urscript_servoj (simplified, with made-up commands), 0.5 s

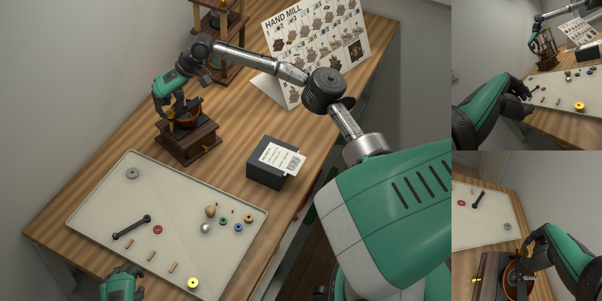R joints 116 58 -90 62 109 -70 -28, 647 -389 1017, 1 0 -100, 85 53 1, 9, tips 10 29 125, 21 62 126, 6 43 70, -9 40 63, -22 39 56. L joints 65 47 -43 94 114 -57 -36, 564 85 968, 1 -55 -83, -41 76 -51, 16, tips 15 -32 124, 21 -62 125, 4 -62 125, -13 -63 122, -28 -65 109. Torso joints 180. Base. Camera 256 473 2004, 16 -61 -78, -97 -25 -1
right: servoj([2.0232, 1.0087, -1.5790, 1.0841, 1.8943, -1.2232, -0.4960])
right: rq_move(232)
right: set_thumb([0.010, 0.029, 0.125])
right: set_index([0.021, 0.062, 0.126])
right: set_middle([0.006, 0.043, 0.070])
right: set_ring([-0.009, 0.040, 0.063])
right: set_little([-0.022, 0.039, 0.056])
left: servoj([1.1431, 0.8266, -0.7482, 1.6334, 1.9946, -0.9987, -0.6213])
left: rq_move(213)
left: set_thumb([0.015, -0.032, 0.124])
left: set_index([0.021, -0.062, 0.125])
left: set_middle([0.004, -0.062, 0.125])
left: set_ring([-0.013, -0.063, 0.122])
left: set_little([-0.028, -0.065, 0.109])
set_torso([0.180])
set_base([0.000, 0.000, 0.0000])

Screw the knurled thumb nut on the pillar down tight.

right: servoj([2.0232, 1.0088, -1.5794, 1.0848, 1.8939, -1.2233, -0.4948])
right: rq_move(211)
right: set_thumb([0.018, 0.023, 0.125])
right: set_index([0.014, 0.069, 0.126])
right: set_ring([-0.010, 0.040, 0.062])
left: set_thumb([0.015, -0.031, 0.124])
left: set_middle([0.004, -0.063, 0.125])
left: set_little([-0.028, -0.064, 0.109])
set_base([0.000, 0.000, 0.0001])
